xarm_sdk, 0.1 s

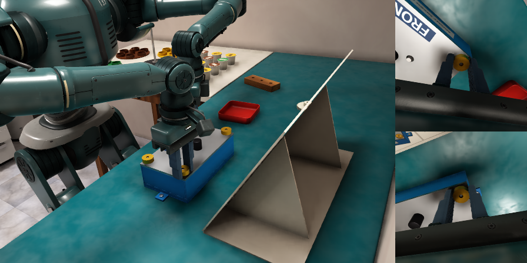R 447 -97 80, -1 0 -100, -9 -100 0, 26. L 350 96 80, 0 0 -100, -49 87 0, 25. Base. Camera 806 -548 487, -50 72 -49, 84 54 -7
right.set_servo_cartesian([447.2, -96.9, 80.3, 179.9, 0.7, -5.3])
right.set_gripper_position(199)
left.set_servo_cartesian([350.4, 95.8, 80.1, 180.0, 0.1, -150.6])
left.set_gripper_position(196)
base.move(0.0, 0.0, 0.0)

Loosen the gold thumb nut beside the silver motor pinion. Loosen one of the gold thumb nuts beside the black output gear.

right.set_servo_cartesian([447.0, -96.8, 80.2, 180.4, 0.7, 22.7])
right.set_gripper_position(3)
left.set_servo_cartesian([350.7, 94.8, 81.1, 180.0, 0.1, -122.6])
left.set_gripper_position(0)
base.move(-0.2, 0.0, 0.0)
